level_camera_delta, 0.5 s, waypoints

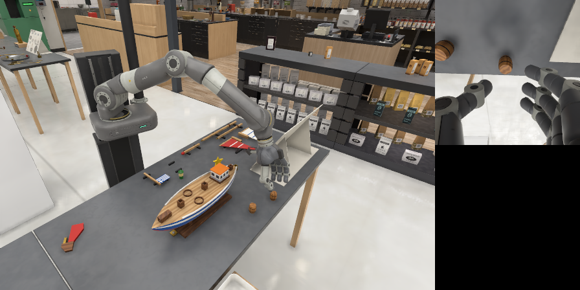R 247 682 803, 29 94 -18, 64 -4 77, 47, tips 0 -37 176, 30 35 178, 0 34 178, -30 34 178. Base. Camera 776, 1 53 85, 100 -1 0

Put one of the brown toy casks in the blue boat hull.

R502561497500500499501t500500500i500500499m500500500r500500500 B500500500
